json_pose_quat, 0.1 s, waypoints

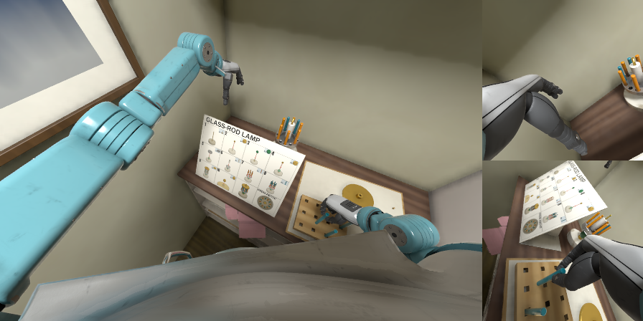R 217 -314 153, 0 0 -100, 97 26 0, 1, tips 15 35 124, 16 57 126, 7 44 64. L 655 -57 356, 10 -11 -99, -80 58 -15, 96, tips 15 12 123, 21 -106 124, 4 -106 125. Base. Camera 99 -10 701, 57 -8 -82, -14 -99 0
{"right": {"position": [0.217, -0.314, 0.153], "rotation": [0.001, 0.610, 0.792, 0.000], "gripper": 0.001, "thumb": [0.015, 0.035, 0.124], "index": [0.016, 0.057, 0.126], "middle": [0.007, 0.044, 0.064]}, "left": {"position": [0.655, -0.057, 0.356], "rotation": [0.021, -0.452, 0.889, -0.074], "gripper": 0.096, "thumb": [0.015, 0.012, 0.123], "index": [0.021, -0.106, 0.124], "middle": [0.004, -0.106, 0.125]}, "base": [0.000, 0.000, 0.000]}

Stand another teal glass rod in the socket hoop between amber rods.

{"right": {"position": [0.266, -0.321, 0.173], "rotation": [0.000, 0.612, 0.791, 0.000], "thumb": [0.016, 0.043, 0.123], "index": [0.017, 0.050, 0.123], "middle": [0.007, 0.044, 0.065]}, "left": {"position": [0.656, -0.057, 0.356]}}
